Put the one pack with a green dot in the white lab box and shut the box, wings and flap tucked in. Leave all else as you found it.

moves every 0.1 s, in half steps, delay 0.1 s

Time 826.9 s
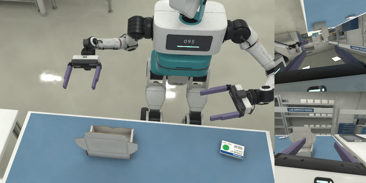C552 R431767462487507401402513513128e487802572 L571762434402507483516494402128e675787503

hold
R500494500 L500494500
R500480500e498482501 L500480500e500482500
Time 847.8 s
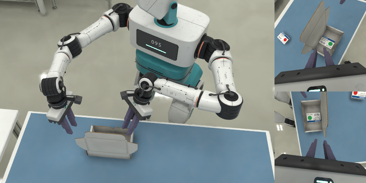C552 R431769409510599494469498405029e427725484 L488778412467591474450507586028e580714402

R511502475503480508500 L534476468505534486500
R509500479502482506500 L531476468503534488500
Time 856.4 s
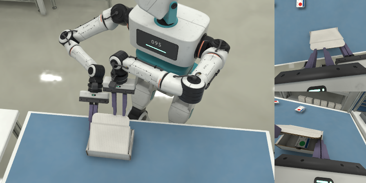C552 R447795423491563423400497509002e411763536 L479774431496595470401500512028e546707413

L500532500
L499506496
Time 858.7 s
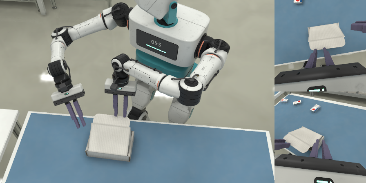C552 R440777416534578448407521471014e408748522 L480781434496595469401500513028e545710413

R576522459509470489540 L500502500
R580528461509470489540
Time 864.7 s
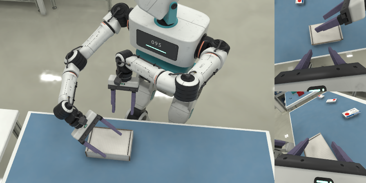C552 R471789403569569478442535427102e426754492 L482782439495593463401500513084e543707416

R463448524 L509486499
R477468517 L504494499
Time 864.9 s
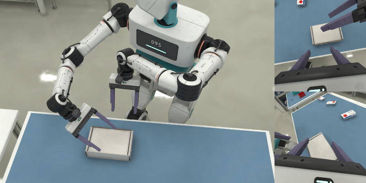C552 R466782406569569478442535427102e422751495 L484779438495593463401500513090e544705415

R490484507
R497496502
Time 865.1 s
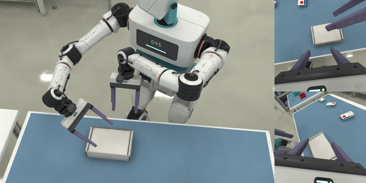C552 R463778408569569478442535427102e420749496 L484779438495593463401500513090e545705415

L500500500
hold
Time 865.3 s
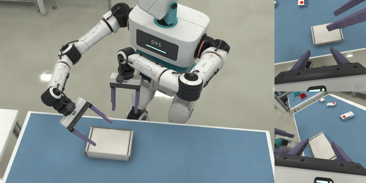C552 R462777409569569478442535427102e420749496 L484779438495593463401500513090e545705415

hold
hold
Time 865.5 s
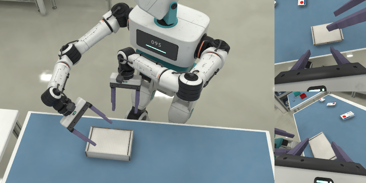C552 R462777409569569478442535427102e420749496 L484779438495593463401500513090e545705415

hold
hold
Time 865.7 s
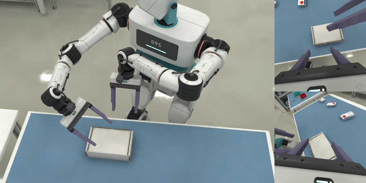C552 R462777409569569478442535427102e420749496 L484779438495593463401500513090e545705415

hold
hold
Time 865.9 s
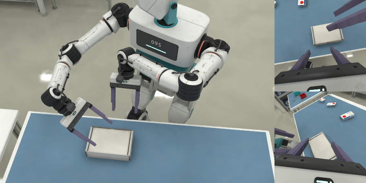C552 R462777409569569478442535427102e420749496 L484779438495593463401500513090e545705415

hold
hold
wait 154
done
